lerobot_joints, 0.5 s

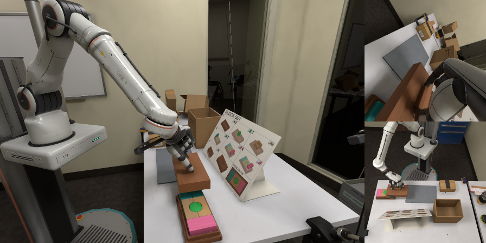R joints 5 39 100 -105 -69 27, 636 120 892, 42 23 -88, -48 87 0, 42, tips 22 24 177, 21 109 178, 9 64 89, -14 60 79, -31 60 72. Torso joints 578. Camera 836 -483 1295, -32 89 -34, 94 33 -4
{"j1.pos": 4.7, "j2.pos": 39.0, "j3.pos": 100.2, "j4.pos": -105.0, "j5.pos": -68.7, "j6.pos": 26.9, "grip.pos": 31, "thumb_x.pos": 21.8, "thumb_y.pos": 23.6, "thumb_z.pos": 176.6, "index_x.pos": 20.9, "index_y.pos": 108.9, "index_z.pos": 177.7, "middle_x.pos": 8.8, "middle_y.pos": 64.4, "middle_z.pos": 89.0, "ring_x.pos": -14.1, "ring_y.pos": 60.1, "ring_z.pos": 79.5, "little_x.pos": -31.3, "little_y.pos": 59.9, "little_z.pos": 72.5, "t1.pos": 578.4}

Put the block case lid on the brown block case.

{"j1.pos": 13.5, "j2.pos": 47.2, "j3.pos": 84.6, "j4.pos": -109.0, "j5.pos": -80.3, "j6.pos": 32.9, "grip.pos": 20, "thumb_x.pos": 22.6, "thumb_y.pos": 43.7, "thumb_z.pos": 173.5, "index_x.pos": 22.9, "index_y.pos": 89.2, "index_z.pos": 174.8, "middle_x.pos": 8.8, "middle_y.pos": 64.4, "middle_z.pos": 88.9, "ring_x.pos": -14.2, "ring_y.pos": 60.4, "ring_z.pos": 79.1, "little_x.pos": -30.7, "little_y.pos": 59.9, "little_z.pos": 72.5, "t1.pos": 578.4}
